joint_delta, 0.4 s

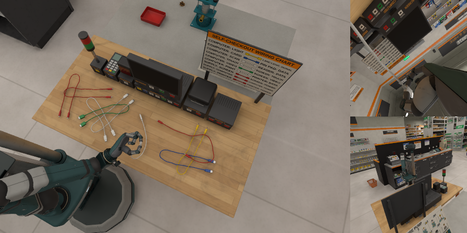R joints -57 0 145 -73 -86, 360 400 1183, 92 32 21, -36 90 25, 5, tips 16 30 107, 23 56 107, 6 45 62. Torso joints 570. Base. Camera 579 268 2088, -15 31 -94, 90 43 0

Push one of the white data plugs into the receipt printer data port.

R494510490508486495t499503497i498490494m500500500 B500500500
